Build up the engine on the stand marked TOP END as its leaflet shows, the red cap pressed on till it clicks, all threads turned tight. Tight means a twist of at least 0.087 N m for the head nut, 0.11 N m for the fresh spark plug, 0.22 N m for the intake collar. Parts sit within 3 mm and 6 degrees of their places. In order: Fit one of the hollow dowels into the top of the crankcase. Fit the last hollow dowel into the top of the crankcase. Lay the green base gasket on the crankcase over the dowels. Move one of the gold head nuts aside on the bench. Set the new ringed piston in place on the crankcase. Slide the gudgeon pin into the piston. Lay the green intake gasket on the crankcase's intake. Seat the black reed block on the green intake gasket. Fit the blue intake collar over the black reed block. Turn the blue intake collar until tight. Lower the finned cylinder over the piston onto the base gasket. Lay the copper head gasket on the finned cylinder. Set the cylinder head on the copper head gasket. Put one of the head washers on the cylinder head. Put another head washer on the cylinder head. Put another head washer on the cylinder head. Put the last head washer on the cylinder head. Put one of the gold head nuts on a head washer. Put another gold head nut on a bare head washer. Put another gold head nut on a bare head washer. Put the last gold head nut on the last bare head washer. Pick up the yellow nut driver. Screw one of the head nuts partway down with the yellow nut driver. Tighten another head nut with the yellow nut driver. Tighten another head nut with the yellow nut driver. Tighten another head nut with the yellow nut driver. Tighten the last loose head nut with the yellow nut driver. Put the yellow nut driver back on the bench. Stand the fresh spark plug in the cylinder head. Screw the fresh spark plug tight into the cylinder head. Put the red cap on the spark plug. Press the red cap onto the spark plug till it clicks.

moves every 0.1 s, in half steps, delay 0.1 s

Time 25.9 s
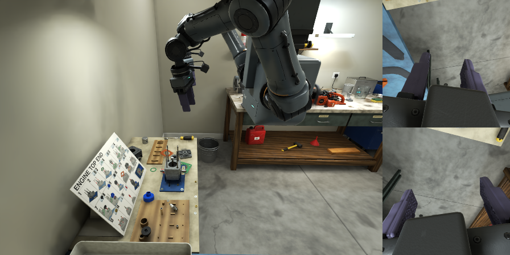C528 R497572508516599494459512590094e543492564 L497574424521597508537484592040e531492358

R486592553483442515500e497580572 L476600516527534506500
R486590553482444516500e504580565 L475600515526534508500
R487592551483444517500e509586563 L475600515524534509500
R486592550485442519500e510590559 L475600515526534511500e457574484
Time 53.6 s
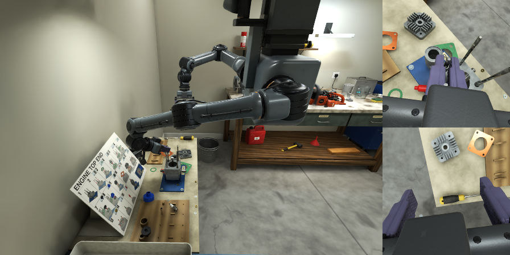C528 R489622536500596474400500501094e549539595 L468650466559557556569500428009e495571403

L500546500
L500542500
L500536500
L500528500e512524520
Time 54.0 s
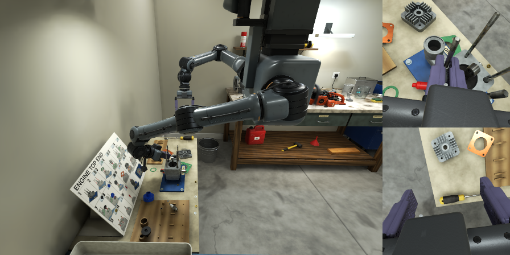C528 R489622537500596474400500501094e549539595 L468660466559557556569500428009e498578408

L501522501
hold
L501504499
hold
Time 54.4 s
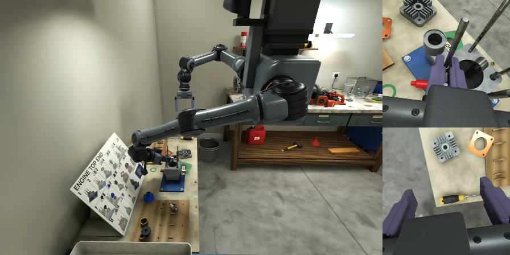C528 R489622536500596474400500501094e549539595 L468665466559558557569500428009e499582411

hold
L500500500500500500509
hold
hold
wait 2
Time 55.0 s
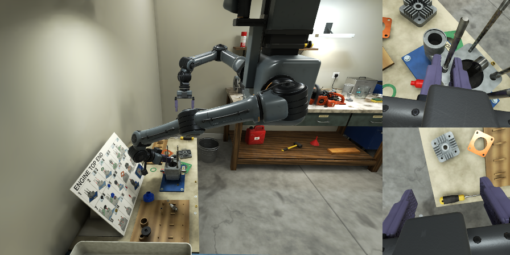C528 R489622536500596474400500501094e549539596 L469665465559558557569500428018e500582411

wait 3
R500510492500502500500 L491492492
R500522480499504501500e492518500 L480484483
R499538466496506502500e486524498 L460480478497498500500
R502554455494510503500 L447478477490494502512
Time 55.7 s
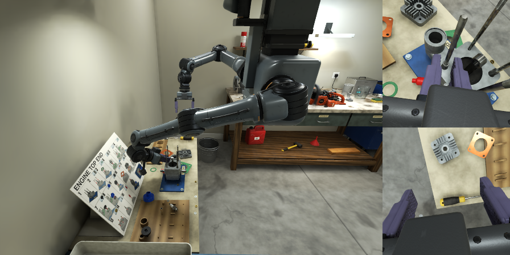C528 R489624534499596473400500502094e548540595 L466663464559558557569500428018e499581411

R502566443493512504500 L430474469482488505500e493484493
R501572435492514503500 L421474458475482509500e487470479
R501570438492514503500 L449474443475478509500e476442455
R502562446493512502500e469532487 L490472435478480506500e471420423
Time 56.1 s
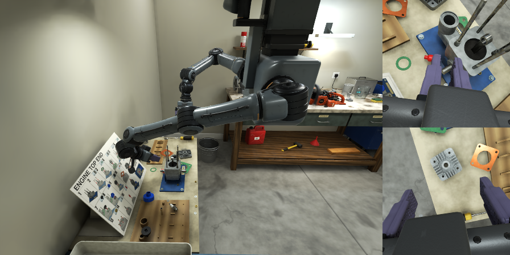C528 R489638523495595469401498511094e542545593 L452658457552567553575494434018e498578410

R502560449493512502500e471542487 L514468428480484506500
R501568441492514503500 L531466421480484506500
R501574435492514503500 L545462415480484506500
R501578432490514502500 L547458410482484507500
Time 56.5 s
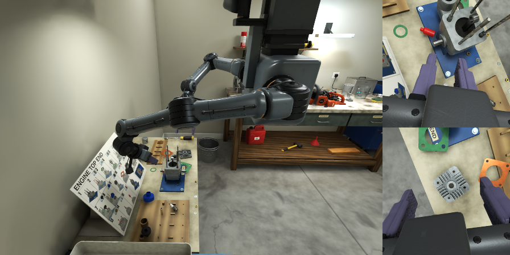C528 R490652510490593464402498521094e534553590 L453651441541577549584488448030e494562387

R501578432490514502500 L547458410483482509500
R503580433489516503500e461556463 L550460410483482509500
R503578433489516503500 L550460410482482507500
R501568441490512502500 L547460410485480507500e566464399
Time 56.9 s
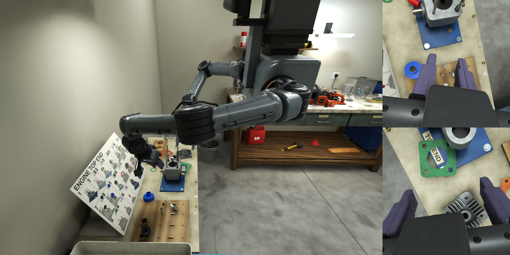C528 R490670495485590459405499532094e524565582 L464642421529586542591488461030e503555354

R500554453493510502500 L547460410486480509500
R501538467496508502500 L550460410486480509500
R502524480497504500500 L549462411486480509500
R498512490 L546460411486480509500
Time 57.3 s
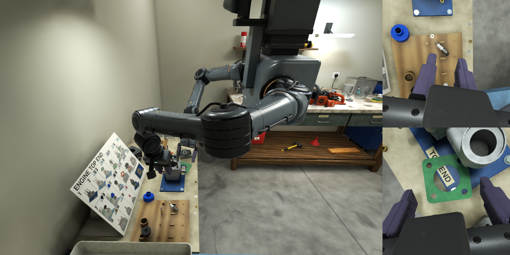C528 R490682485481587455408500540094e520575574 L474633401516592535597491477030e519548333

L545462413489480509500
L541466423490482507500
L535472437492484506500
L523480456494488506500
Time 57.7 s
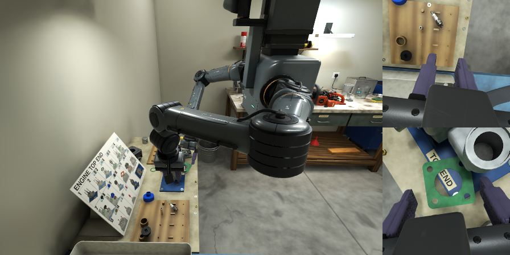C528 R490684483481587455408500540094e519577573 L484625383505596529600497493030e539547319

L513488471496494504500
L507494487
hold
hold
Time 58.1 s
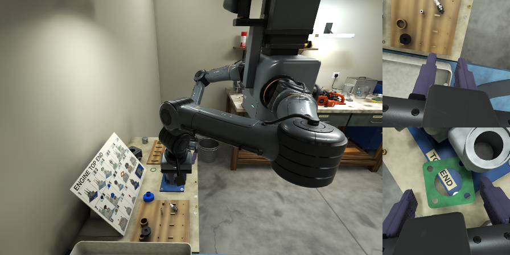C528 R490684483481587455408500540094e519577573 L488622376500597526600500499030e547547315

hold
hold
R500510500499500501500
R499520501
R499524501499502501500
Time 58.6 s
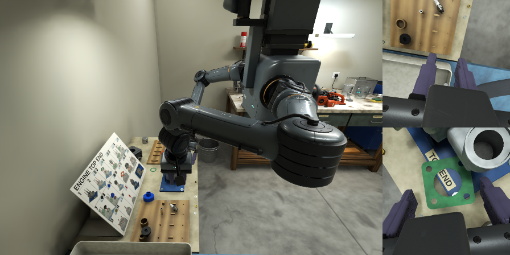C528 R490685483480587454408500540094e519577573 L488622376500597526600500499030e547547315

R497522500
R500520500
R501514499
R500508500
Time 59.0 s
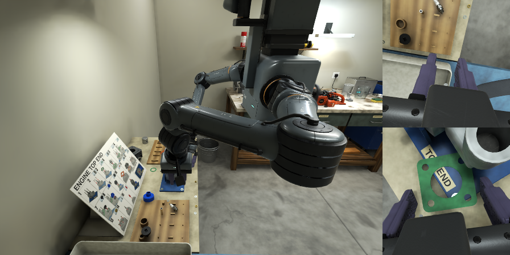C528 R490690483479586454409500541094e520581572 L488622376500597526600500499030e547547315

hold
hold
R500500500500500500484
hold
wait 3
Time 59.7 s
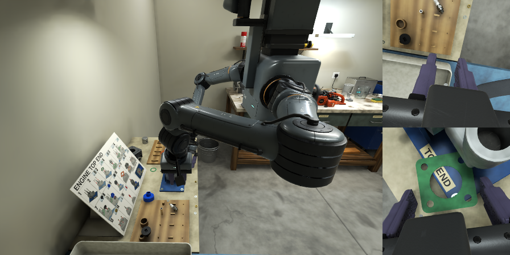C528 R490691483479586454409500541090e520581572 L488622376500597526600500499030e547547315

hold
hold
hold
R501486501500500500496e499488504
R504474507e503478514
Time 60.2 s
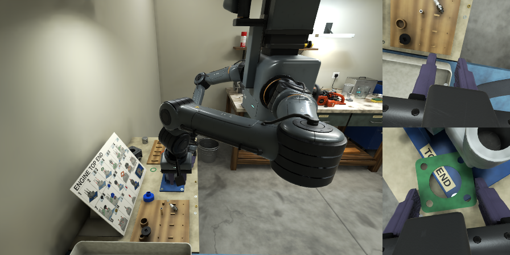C528 R490690483479586454409500541081e520581572 L488622376500597526600500499030e547547315

R518476531500496500500e519474532
R535482556497492500500e542474551
R550480575497490500500e572480569
R551468582499488499500e585472573
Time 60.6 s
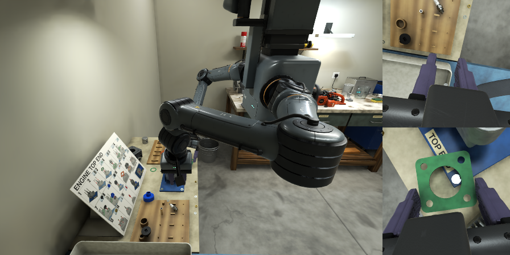C528 R495685492481586452407500537081e524576578 L488622376500597526600500499030e547547315

R546446571499486499500e581454566
R531420549497484500500e569444552
R510406515497484500500e543452530
R490400485497486500500e513458512
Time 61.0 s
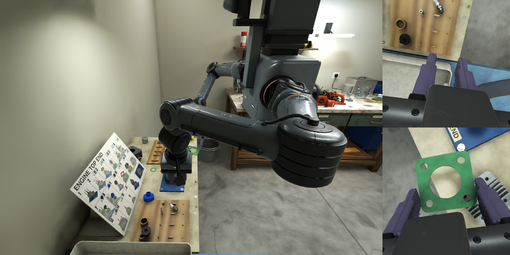C528 R504671506486585449404500527081e542568592 L488622376500597526600500499030e547547315

R475398465499488499500e487462499
R469402454499488499500e470468488
R463412443497488500500e450468477
R457424435497488500500 Le501500499
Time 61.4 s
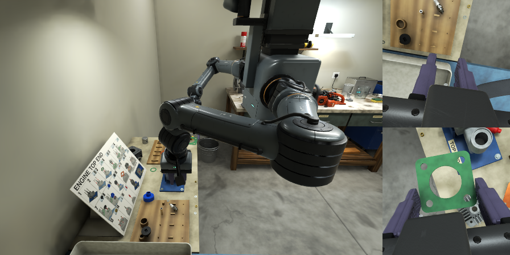C528 R499649497491584447402501518081e541559593 L488622376500597526600500499030e547547315

R452440426497488500500
R444456416496488502500
R443478412496490502500
R441490411497490500500
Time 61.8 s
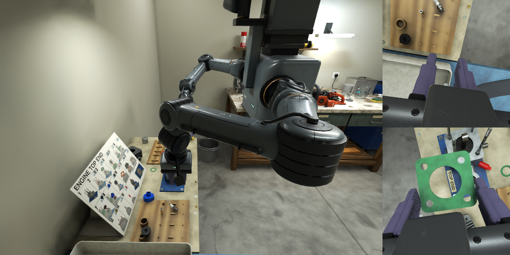C528 R487638481495583444400500509081e525553583 L488622376500597526600500499030e547547315

R446496418497492500500
R453498430497494503500
R468500453499496501500
R479500469499496501500
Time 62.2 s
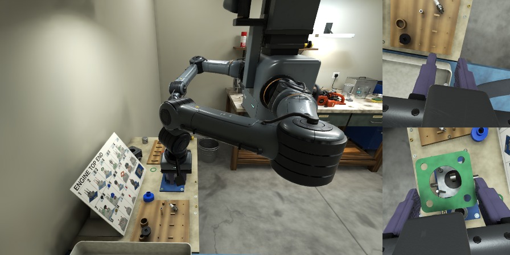C528 R477637464499582443400500503081e511554568 L488622376500597526600500499030e547547315

R490500488
R497500497
R500500500
hold
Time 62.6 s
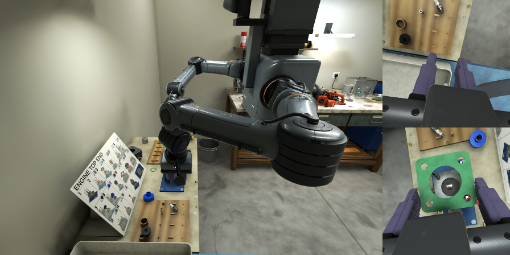C528 R475637461499582442400500502081e508555564 L488622376500597526600500499030e547547315

R500502500
R500510500
R500520500
R500522500
R500518500
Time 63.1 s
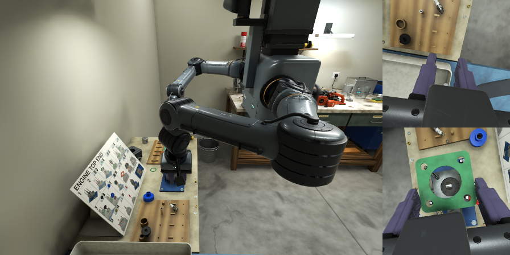C528 R475640461499582442400500502081e508556564 L488622376500597526600500499030e547547315

R499510499
hold
hold
hold
R501512501
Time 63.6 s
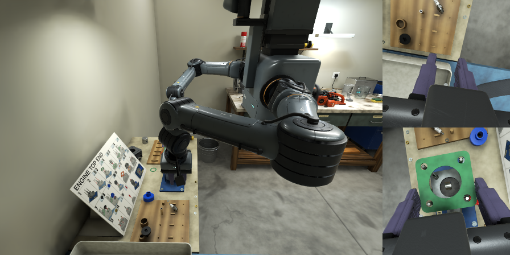C528 R474642461499582442400500502081e507557563 L488622376500597526600500499030e547547315

R500526500
R501542499e494518489
R500552500e496520490
R499556501
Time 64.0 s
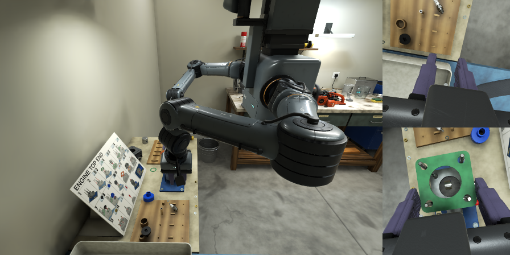C528 R475647461499582442400500501081e507560562 L488622376500597526600500499030e547547315

R500556500
R500548500
R501542501
R500532500
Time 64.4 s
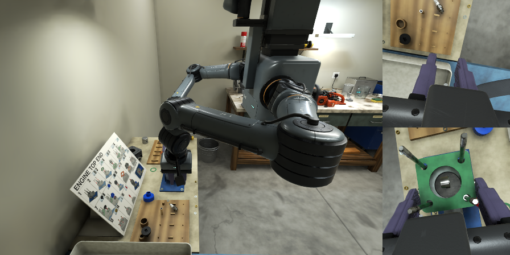C528 R474659461499582442400500502081e506566560 L488622376500597526600500499030e547547315

R499524499
R500520500
R501518501
R501512501
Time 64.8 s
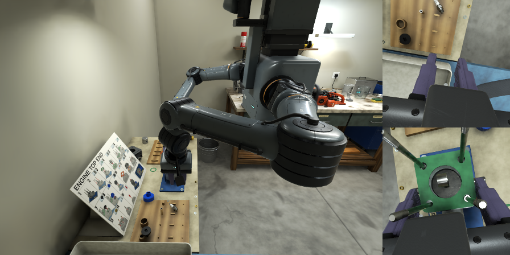C528 R474665461499581442400500502081e506570559 L488622376500597526600500499030e547547315

hold
hold
R501504501
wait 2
R499504501
R499504499503496500500
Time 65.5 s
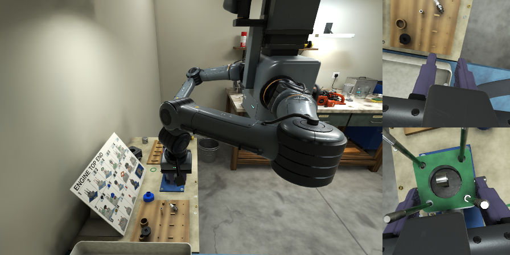C528 R474665461499581442400500502081e506570558 L488622376500597526600500499030e547547315

R499504499503494500500
R501504499500502500500
R504504498500510500500
R504504498500506500500
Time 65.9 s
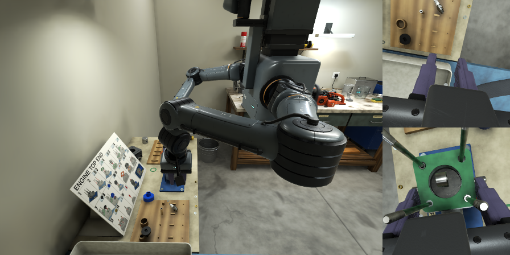C528 R474665461499582443400500502081e506570558 L488622376500597526600500499030e547547315

R504504501500496500500
R501504501500492500500
R500504503500492500500
R500504503500502500500e499496499
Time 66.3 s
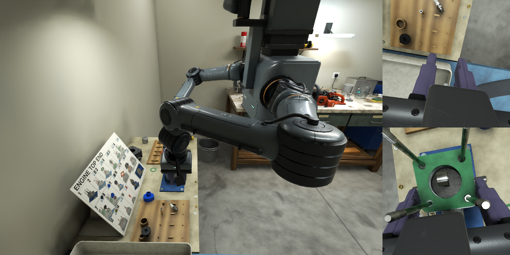C528 R475665461500582442400500500081e506570558 L488622376500597526600500499030e547547315

R499504501500512500500
R499506499500506500500
R499506499500498500500
R500508497500496500500
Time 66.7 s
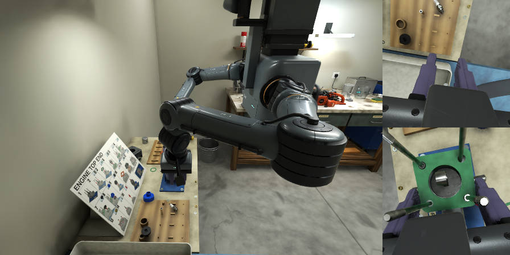C528 R474665461498582442400500503081e506570559 L488622376500597526600500499030e547547315

R501508499
hold
hold
hold
R501506499
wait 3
R501504499
hold
R499504499
R498504496500496500500
